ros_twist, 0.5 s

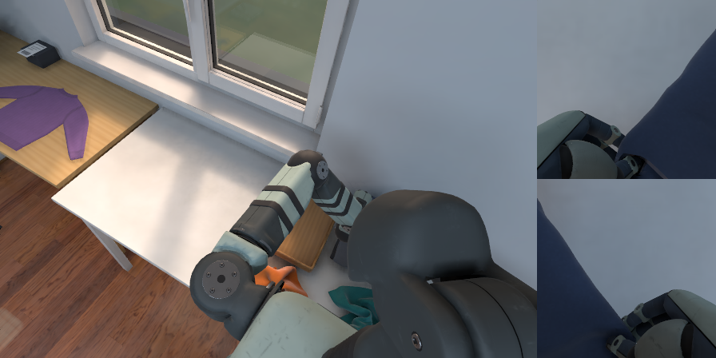R 648 -146 175, 56 6 -82, 81 17 56, 0, tips 17 39 102, 18 53 106, 3 50 105, -11 45 103. L 622 85 178, 57 8 -82, -82 -2 -57, 0, tips 14 -43 100, 19 -50 106, 2 -43 104, -11 -41 103. Base. Camera -44 87 1028, 53 29 -80, 55 -83 7

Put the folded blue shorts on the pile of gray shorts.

right_twist: {linear: {x: -0.021, y: -0.002, z: -0.014}, angular: {x: 0.00, y: 0.00, z: 0.00}}
right_gripper: {position: 0.000}
right_thumb: {thumb_x: 0.000, thumb_y: 0.000, thumb_z: 0.000}
right_index: {index_x: 0.000, index_y: 0.000, index_z: 0.000}
right_middle: {middle_x: 0.000, middle_y: 0.000, middle_z: 0.000}
right_ring: {ring_x: 0.000, ring_y: 0.000, ring_z: 0.000}
left_twist: {linear: {x: -0.020, y: -0.001, z: -0.014}, angular: {x: 0.00, y: 0.00, z: 0.00}}
left_gripper: {position: 0.000}
left_thumb: {thumb_x: 0.000, thumb_y: 0.000, thumb_z: 0.000}
left_index: {index_x: 0.000, index_y: 0.000, index_z: 0.000}
left_middle: {middle_x: 0.000, middle_y: 0.000, middle_z: 0.000}
left_ring: {ring_x: 0.000, ring_y: 0.000, ring_z: 0.000}
cmd_vel: {linear: {x: 0.000, y: 0.000}, angular: {z: 0.000}}
